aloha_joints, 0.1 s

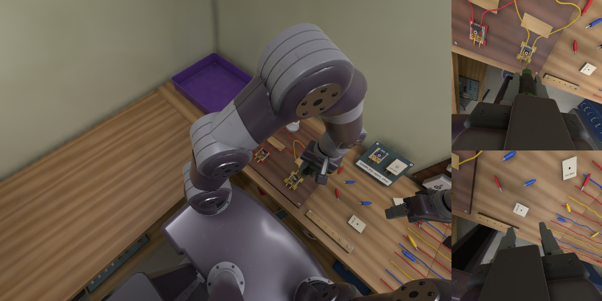R joints 9 19 12 109 0 40 -45, 422 -250 172, 1 0 -100, 59 -81 1, 52. L joints -29 14 14 115 0 36 41, 354 25 167, 0 0 -100, 20 -98 0, 30. Torso joints 700. Base. Camera -12 45 744, 34 34 -88, 71 -70 0
[-0.510, 0.245, 0.249, 2.006, -0.001, 0.635, 0.710, 0.32, 0.164, 0.326, 0.206, 1.900, -0.006, 0.700, -0.786, 0.55, 0.700, 0.000, 0.000, 0.000]

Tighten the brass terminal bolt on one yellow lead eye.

[-0.516, 0.248, 0.253, 1.994, -0.005, 0.643, 1.225, 0.22, 0.164, 0.326, 0.206, 1.900, -0.006, 0.700, -0.786, 0.55, 0.700, 0.000, 0.000, 0.000]
